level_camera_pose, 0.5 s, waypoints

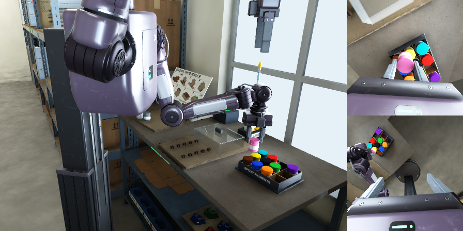R 243 67 744, 0 100 0, -16 0 -99, 110. L 348 477 1002, 0 100 1, 100 0 2, 41. Base. Camera 608, 1 35 94, 100 -1 0
R561517436500600500484500401110 L587619501500600501600500502041 B500500500

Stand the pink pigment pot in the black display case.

L611623470500600501598500481031
